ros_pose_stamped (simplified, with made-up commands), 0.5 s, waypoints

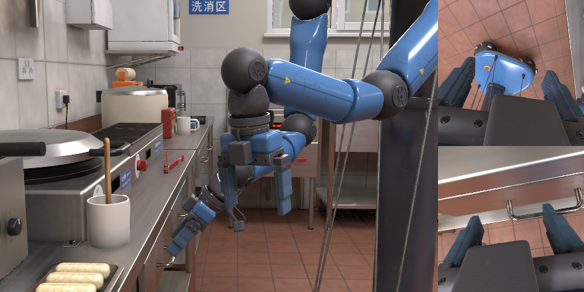R 543 -241 101, 45 -45 -77, -71 -71 0, 84. L 628 92 278, -12 3 -99, 20 -98 -5, 94. Camera 1222 637 493, -67 -72 -14, -73 68 0
right_pose: {position: {x: 0.5431, y: -0.2415, z: 0.1008}, orientation: {x: 0.869, y: -0.359, z: 0.314, w: 0.130}}
right_gripper: {position: 0.0835}
left_pose: {position: {x: 0.6281, y: 0.0925, z: 0.2779}, orientation: {x: -0.993, y: -0.104, z: 0.057, w: 0.021}}
left_gripper: {position: 0.0940}

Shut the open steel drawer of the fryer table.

right_pose: {position: {x: 0.4960, y: -0.1943, z: 0.1485}, orientation: {x: 0.868, y: -0.359, z: 0.317, w: 0.131}}
right_gripper: {position: 0.0936}
left_pose: {position: {x: 0.6255, y: 0.0954, z: 0.2788}, orientation: {x: -0.993, y: -0.104, z: 0.056, w: 0.020}}
